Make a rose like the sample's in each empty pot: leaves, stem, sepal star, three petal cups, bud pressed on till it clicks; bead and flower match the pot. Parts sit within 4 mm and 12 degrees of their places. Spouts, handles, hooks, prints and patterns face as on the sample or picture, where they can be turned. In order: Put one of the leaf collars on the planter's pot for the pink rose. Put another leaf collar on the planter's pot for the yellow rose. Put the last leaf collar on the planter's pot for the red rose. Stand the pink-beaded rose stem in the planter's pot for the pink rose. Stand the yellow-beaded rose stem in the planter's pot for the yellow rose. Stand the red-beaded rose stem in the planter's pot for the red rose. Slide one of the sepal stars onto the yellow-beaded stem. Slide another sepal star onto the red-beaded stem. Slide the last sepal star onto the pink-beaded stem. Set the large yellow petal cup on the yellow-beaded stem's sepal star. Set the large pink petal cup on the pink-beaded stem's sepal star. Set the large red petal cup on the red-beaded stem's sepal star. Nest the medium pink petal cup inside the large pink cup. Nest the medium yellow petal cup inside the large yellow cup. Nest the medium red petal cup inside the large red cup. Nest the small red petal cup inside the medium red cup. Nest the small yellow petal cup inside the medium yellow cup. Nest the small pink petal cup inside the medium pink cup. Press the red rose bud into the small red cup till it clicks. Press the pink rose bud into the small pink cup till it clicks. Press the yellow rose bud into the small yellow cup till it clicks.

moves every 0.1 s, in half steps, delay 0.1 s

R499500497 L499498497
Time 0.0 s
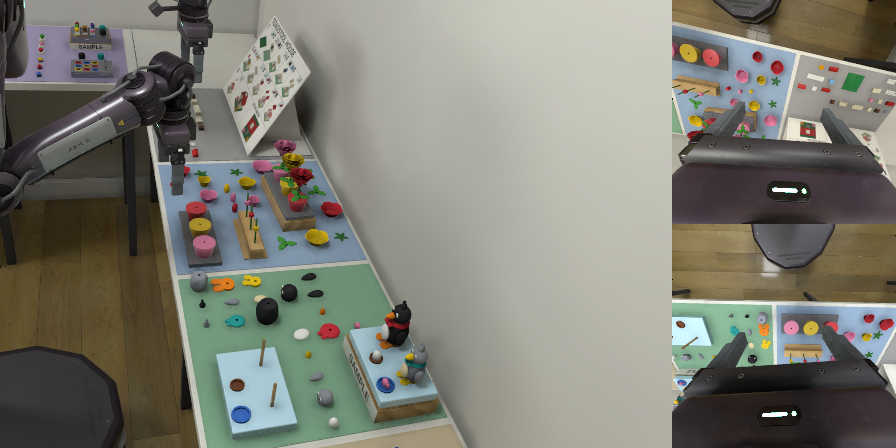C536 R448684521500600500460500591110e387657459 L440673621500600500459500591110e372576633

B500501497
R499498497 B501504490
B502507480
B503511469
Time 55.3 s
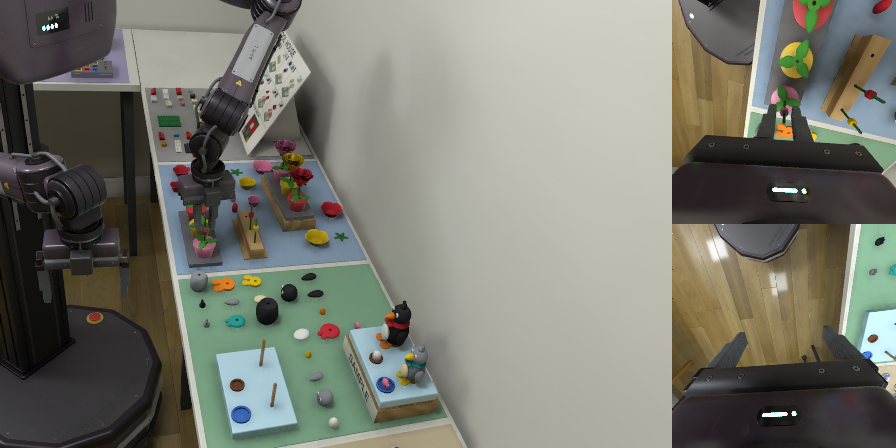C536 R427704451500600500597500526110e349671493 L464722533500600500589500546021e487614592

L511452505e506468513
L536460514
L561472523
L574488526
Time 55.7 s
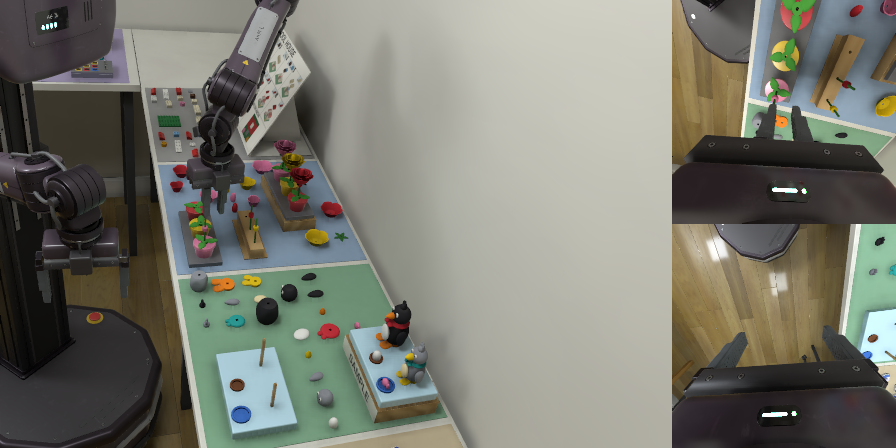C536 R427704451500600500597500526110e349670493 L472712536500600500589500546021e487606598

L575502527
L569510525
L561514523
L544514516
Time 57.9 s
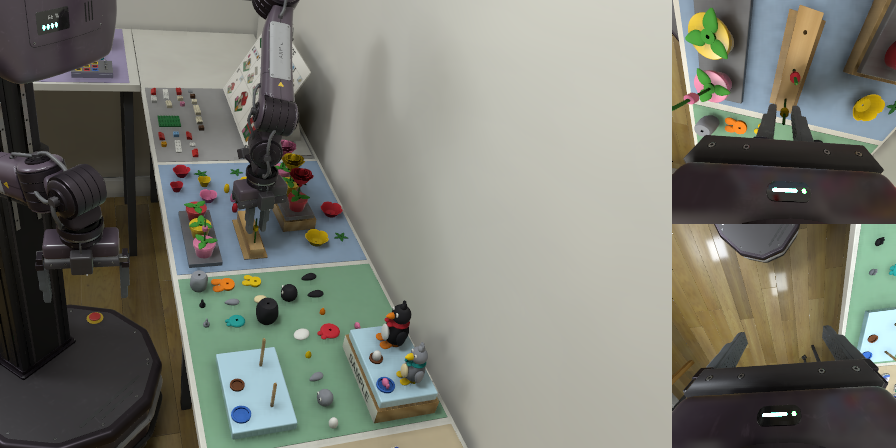C536 R427704451500600500597500526110e349670493 L492727542500600500589500546021e486611600

L499498502500500500497
hold
L497498501500500500497
hold
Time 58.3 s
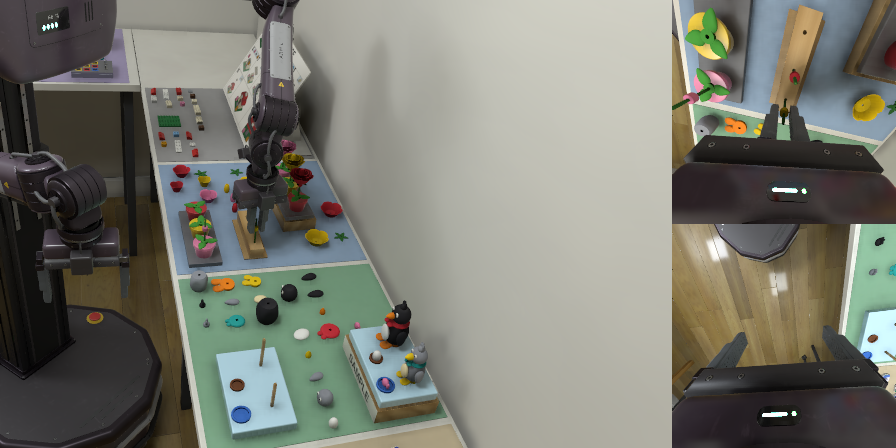C536 R427704451500600500597500526110e349670493 L492727542499600500589501546015e486611600

L498498499498500499497
hold
hold
hold
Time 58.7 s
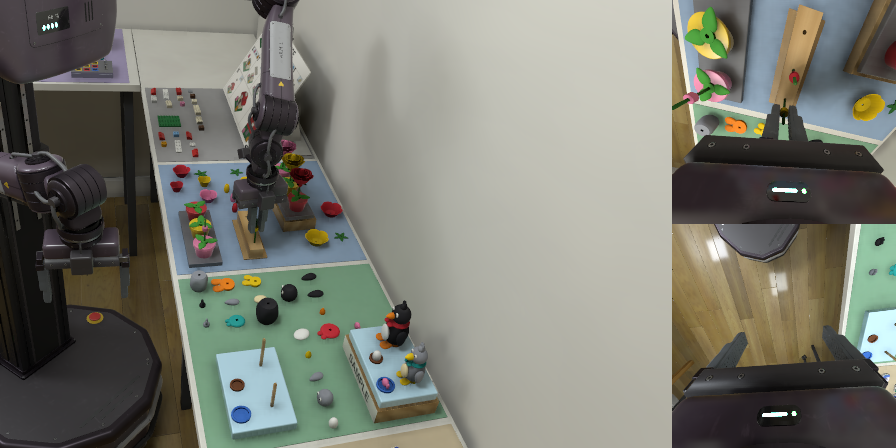C536 R427704451500600500597500526110e349670493 L492727542500600499589501546011e486611601

hold
L497482501
L497466501
L494456501e504474505
L488452504e504470509
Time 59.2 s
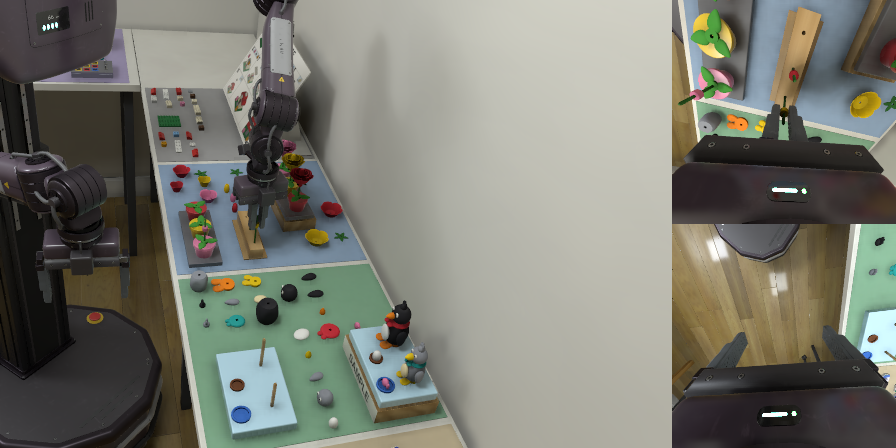C536 R427704451500600500597500526110e349670493 L492724542500600499589501546011e486610602

L465450506e499478516
L441456510
L428466513
L424478515
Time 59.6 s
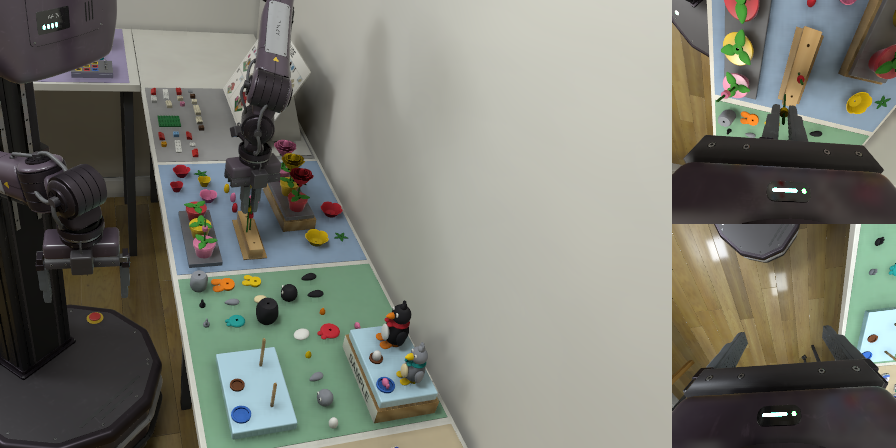C536 R427704451500600500597500526110e349670493 L485714543500600499589501546011e486604606

L422490514
L423498513
L436502511502500501500
L451504509e502506489
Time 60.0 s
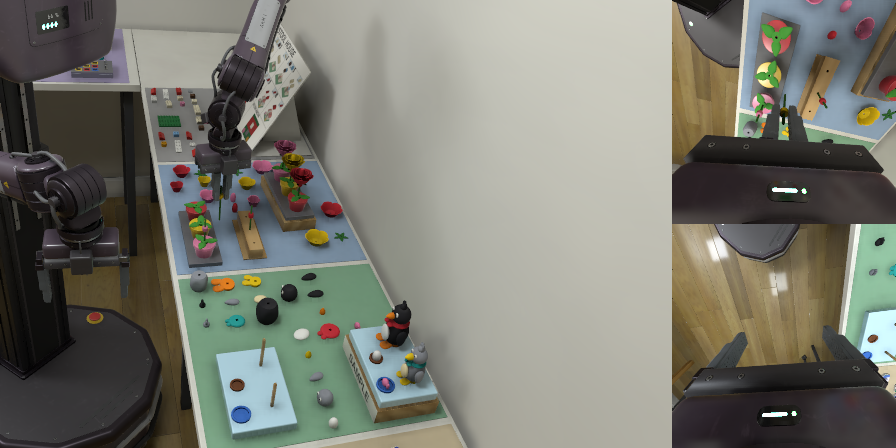C536 R427704451500600500597500526110e349670493 L468711546500600499589500546011e485605609

L466504505e503502488
L479502503
L489500502
L494500501
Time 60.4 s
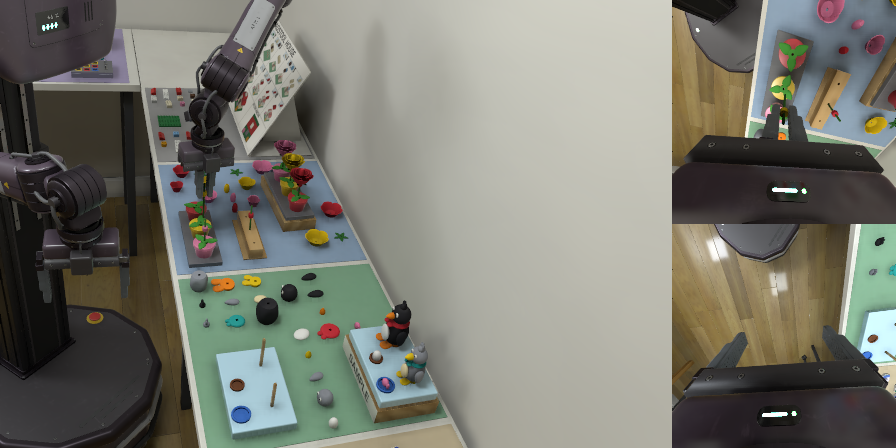C536 R427704451500600500597500526110e350670493 L461712548499600500589501546011e486607608

hold
hold
L497498501
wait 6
L496506502
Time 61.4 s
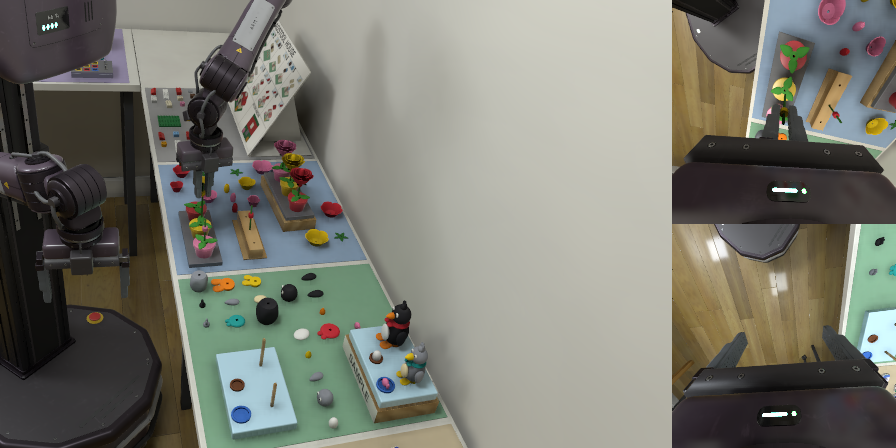C536 R427704451500600500597500526110e349670493 L460712548499600500589501546011e486607608

L495512504
L495512504
L496508502
L497508501
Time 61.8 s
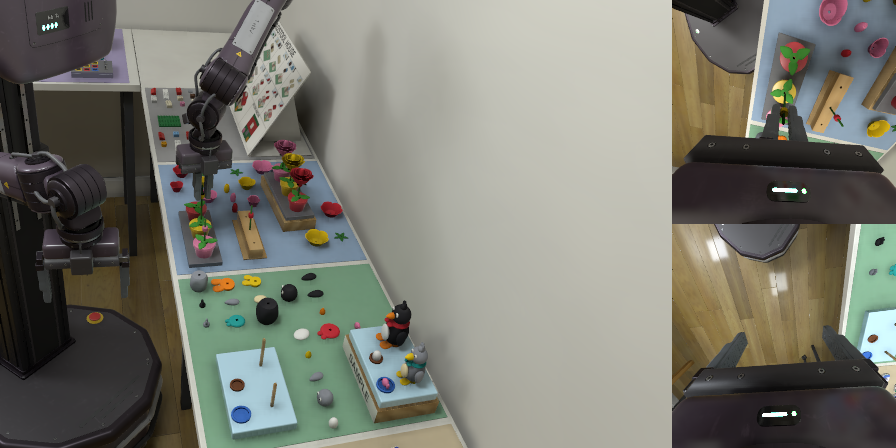C536 R427704451500600500597500526110e349670493 L460714548499600500589501546011e485608608

L497508501
L497508501
L498506499
L498504499
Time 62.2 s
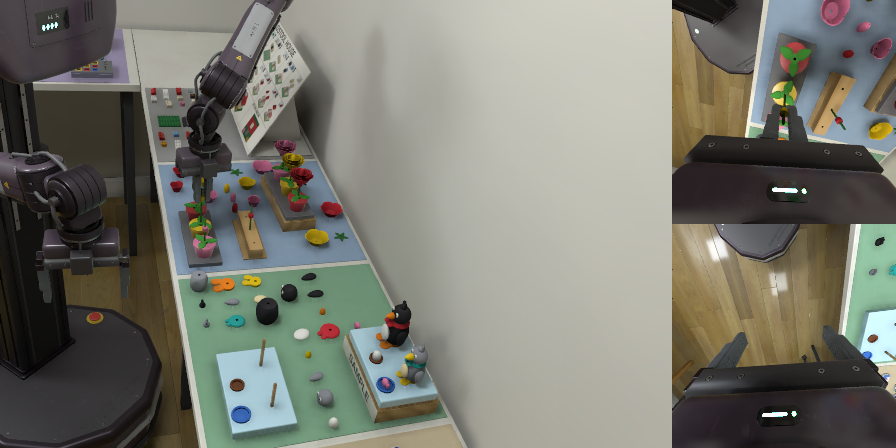C536 R427704451500600500597500526110e350670493 L460716548499600500589501547011e485609607

L497502498
L497504498
L497506501
L497504501
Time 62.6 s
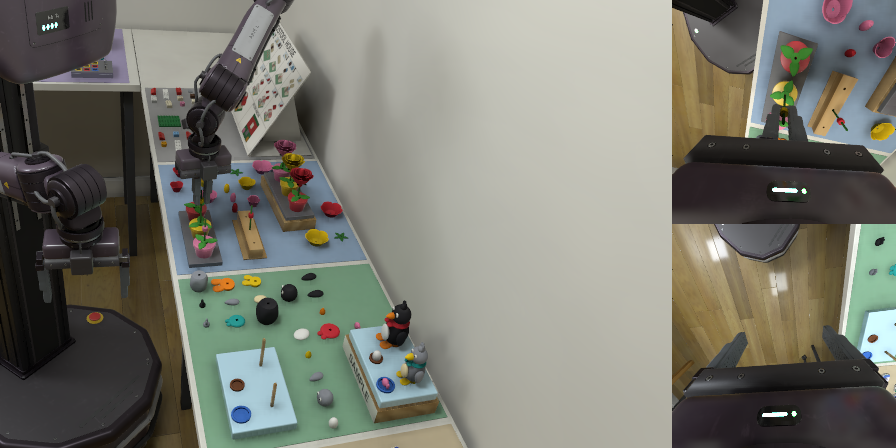C536 R427704451500600500597500526110e350670493 L460718548499600500589501546011e485610607

hold
hold
hold
L499508502
L498518503
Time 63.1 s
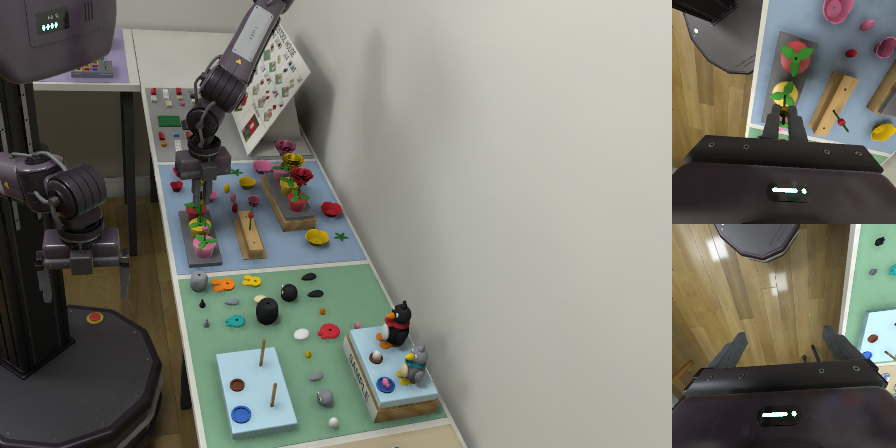C536 R427704451500600500597500526110e349670493 L460718548499600500589501546011e485610607

L498522503
L499522502
L497520501
L497514501500500500510
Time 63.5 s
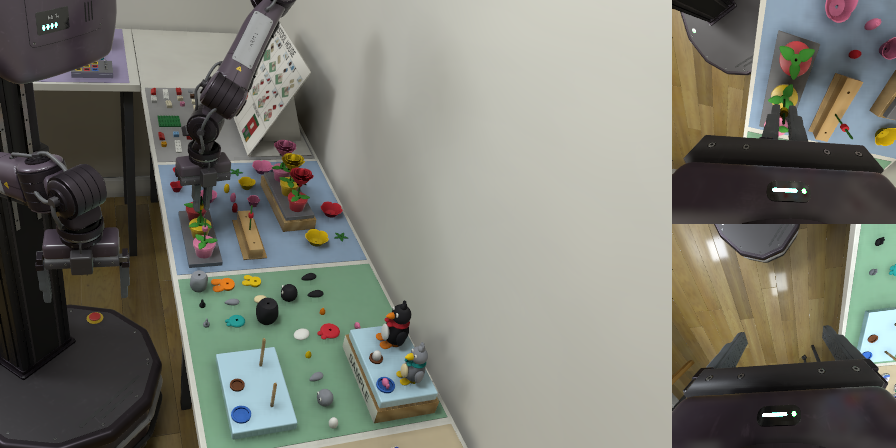C536 R427704451500600500597500526110e349670493 L460722549499600500589501546011e485612606

hold
hold
hold
hold
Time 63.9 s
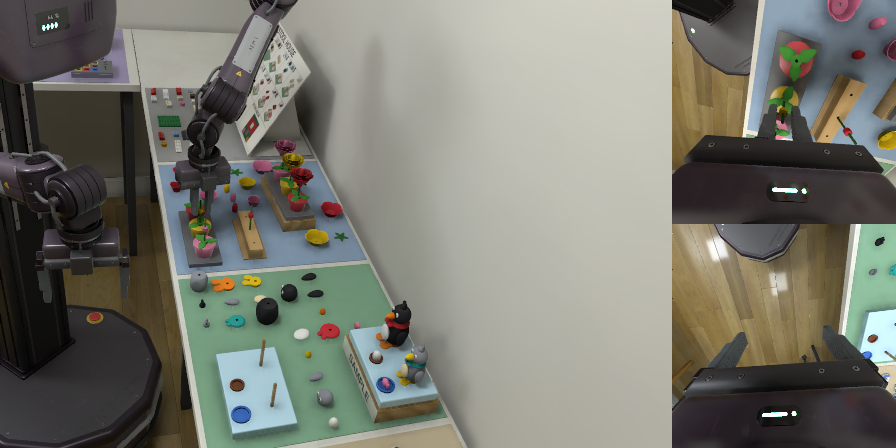C536 R427704451500600500597500526110e349670493 L460724549499600500589501546021e485613606

hold
L498480499
L500460500e504476505
L503450502
L511452505
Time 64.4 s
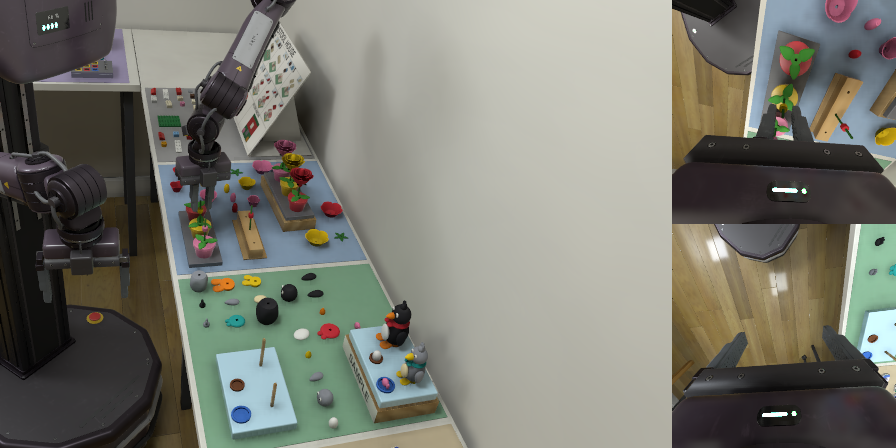C536 R427704451500600500597500526110e349670493 L460720548499600500589501546021e485611607

L535460508
L562472514
L577488516
L577502516
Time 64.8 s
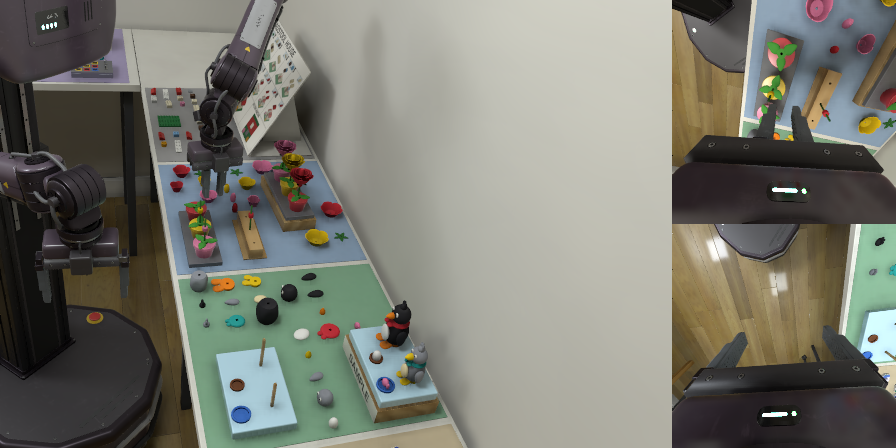C536 R427704451500600500597500526110e349670493 L468712550499600500589501546021e484605612

L570510516
L562514514e501492503
L546514510
L527512506
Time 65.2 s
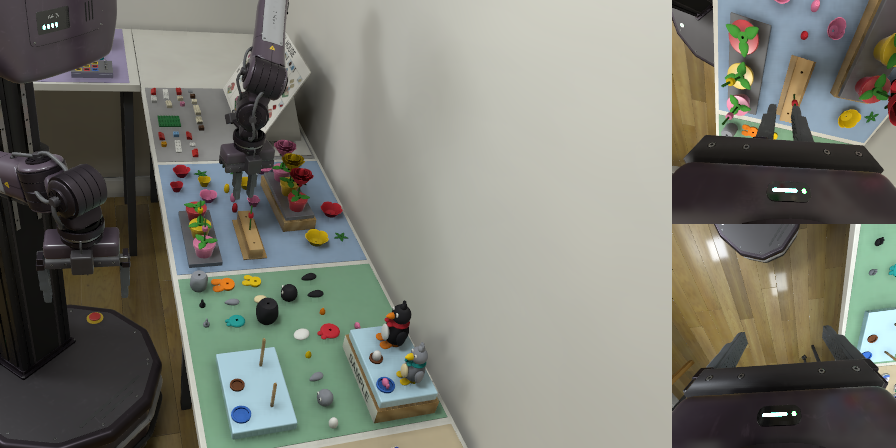C536 R427704451500600500597500526110e349670493 L484714554499600500589501546021e483603616

L511506505
L502502501
hold
hold
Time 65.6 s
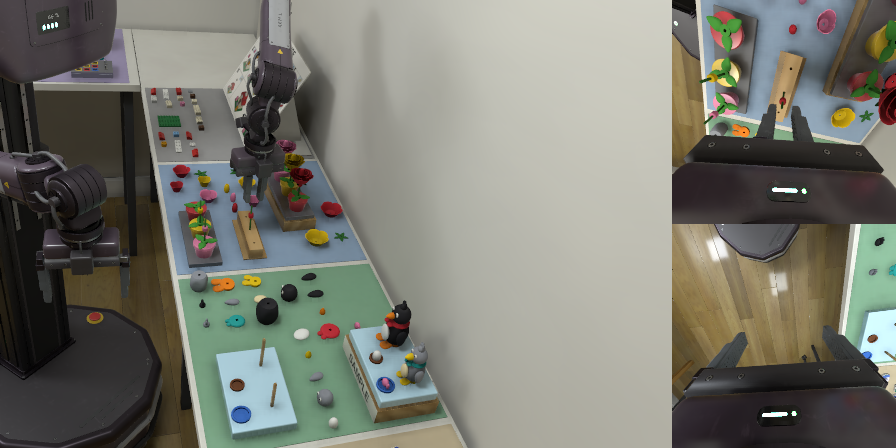C536 R427704451500600500597500526110e349670493 L488716555499600500589501546021e483603616

hold
L497514498
L495532497
L497542498
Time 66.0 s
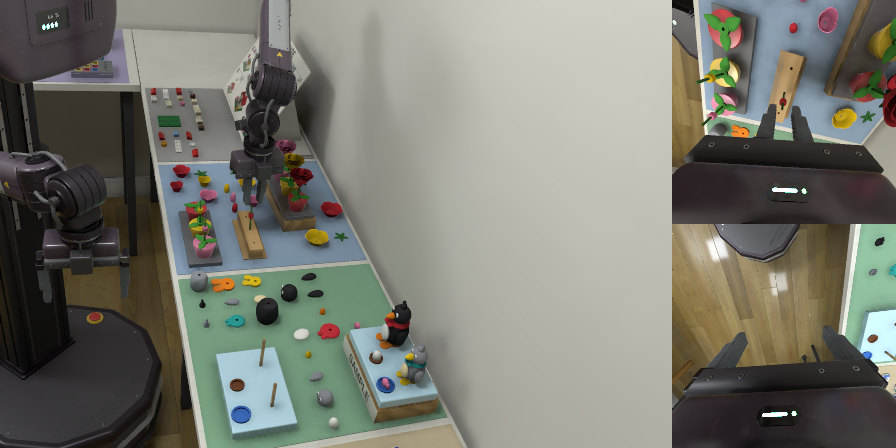C536 R427704451500600500597500526110e349670493 L488718555499600500589501546021e483604615

L498544499
L497534501
L497522501
hold
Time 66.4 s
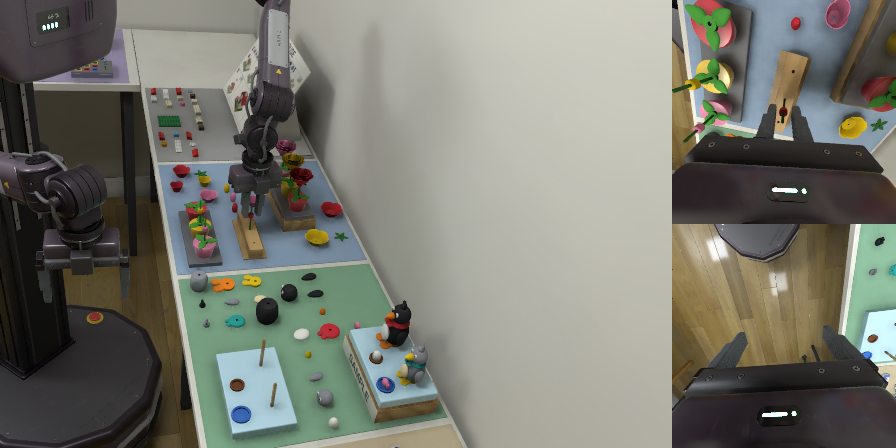C536 R427704451500600500597500526110e349670493 L488727555499600500589501546021e484609611

hold
L498498499
L498498499498500499497
hold
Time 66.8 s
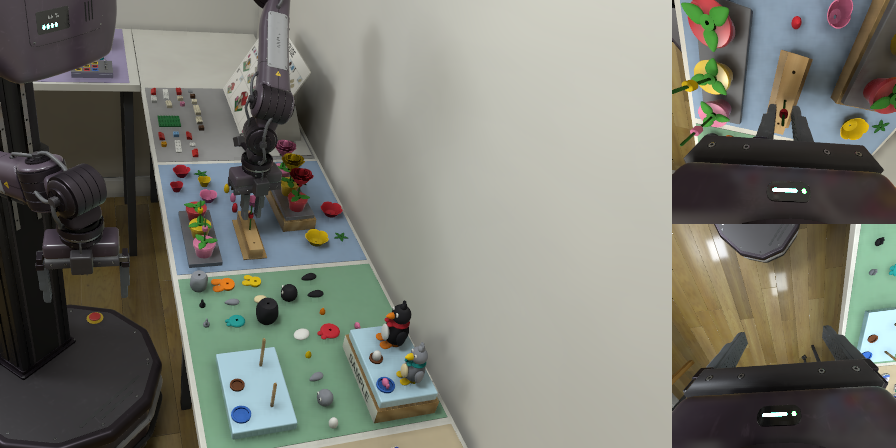C536 R427704451500600500597500526110e349670493 L488727554499600500589501546021e484610611

hold
hold
hold
L497498501501500498497
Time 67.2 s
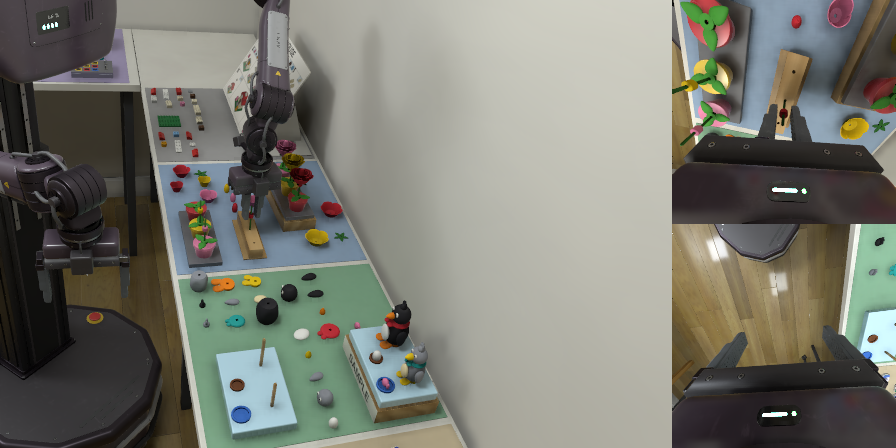C536 R427704451500600500597500526110e349670493 L488727554499600499589501546018e484610612

hold
L498498499500500500497
hold
L498500499500500500497
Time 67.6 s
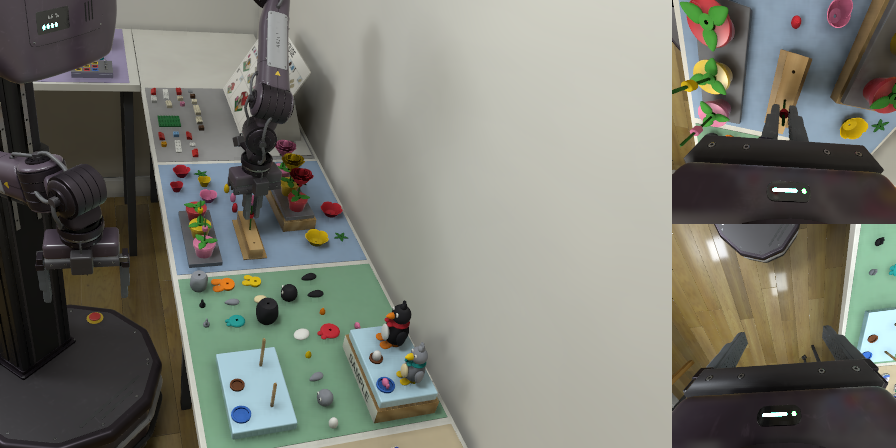C536 R427704451500600500597500526110e349670493 L488727554500600500589500546012e484610612

L497500501
hold
L497500501500500500497
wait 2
L497482501
L497466501
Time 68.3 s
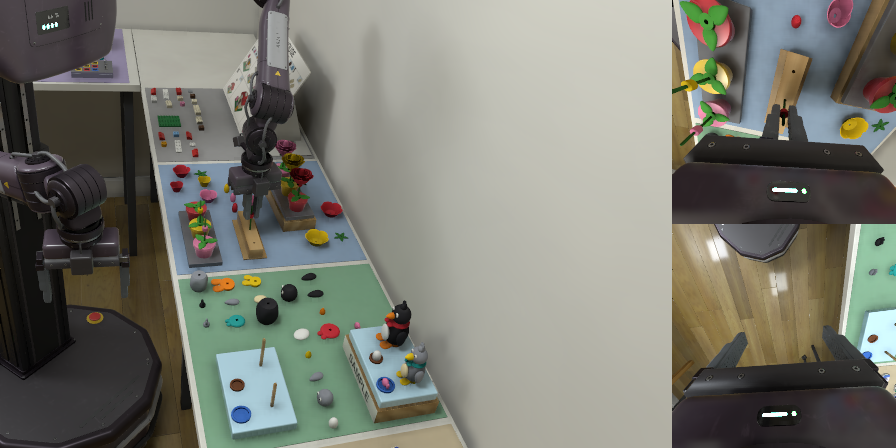C536 R427704451500600500597500526110e349670493 L488727555500600500589500546011e484610612

L496454500e501476510
L485450505e499474513
L463450510e494478525
L440456516e491482530
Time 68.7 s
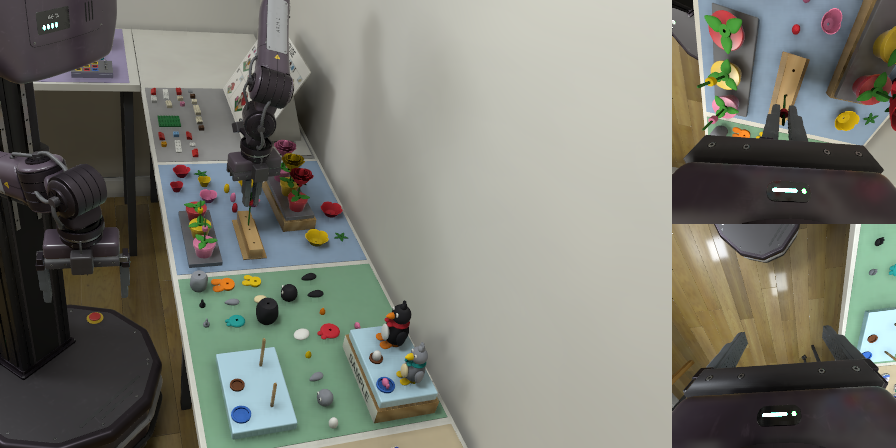C536 R427704451500600500597500526110e349670493 L484716555500600499589500546011e483604617

L425468521
L422478521
L419490522
L420498520
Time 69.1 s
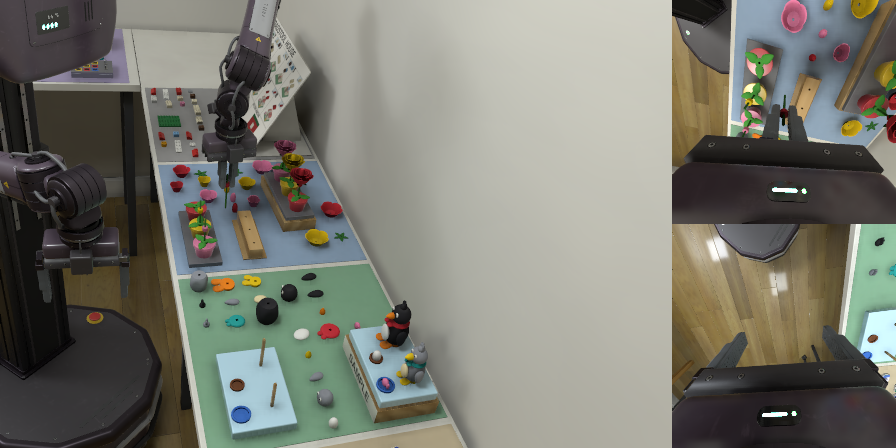C536 R427704451500600500597500526110e349670493 L468711560500600499589500546011e480603623

L434502517
L452504512
L466504509
L478502505
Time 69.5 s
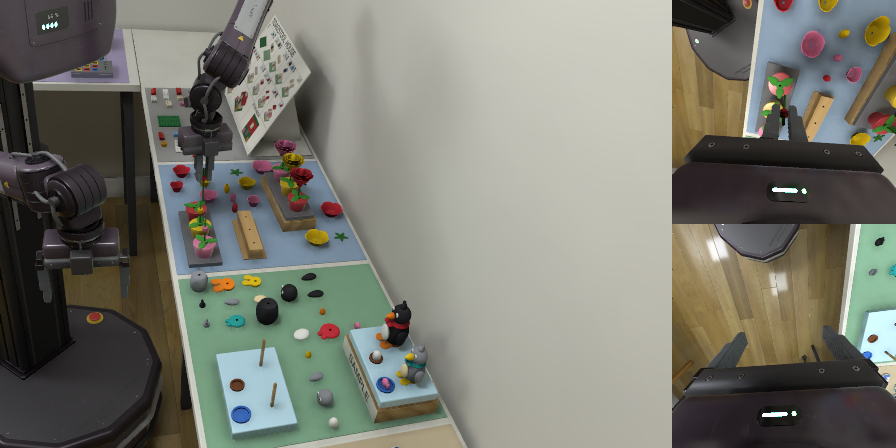C536 R427704451500600500597500526110e350670493 L457712563500600500589500546011e479605624

L487502501
L493500500
hold
hold
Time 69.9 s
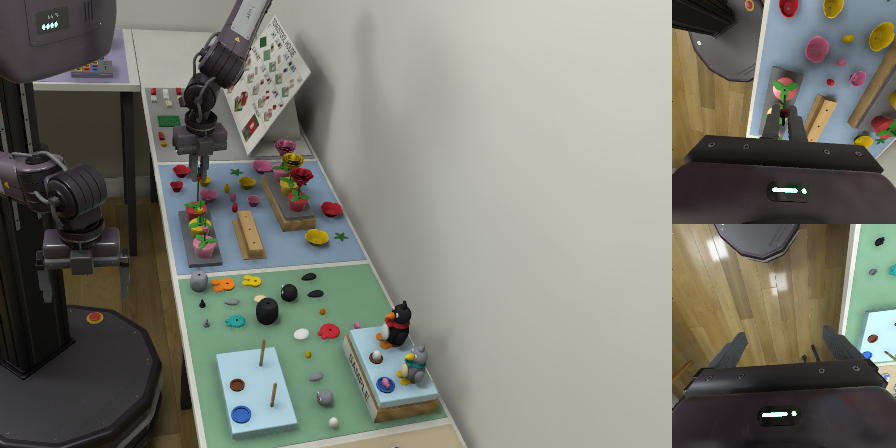C536 R427704451500600500597500526110e350670493 L455712563500600500589500546011e479606624

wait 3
L495506504
L492512509
L493512507
L494510501e505500492
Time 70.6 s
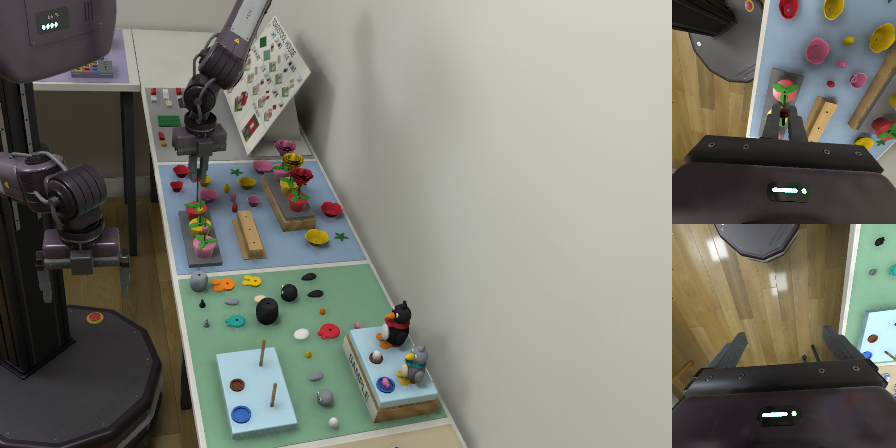C536 R427704451500600500597500526110e350670493 L455713564500600500589500546011e479606625

L496508500
L498508499
L498508499
L497508501
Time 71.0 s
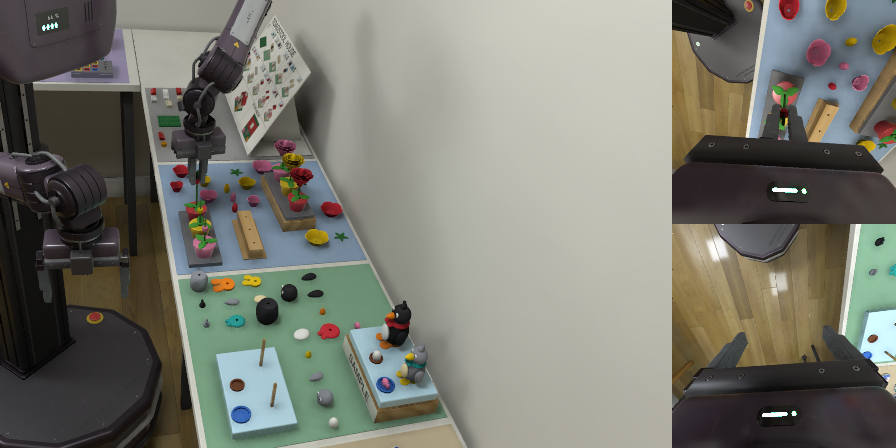C536 R427704451500600500597500526110e350671493 L454716564500600500589500546011e479607624

L497508501
L497508501
hold
hold
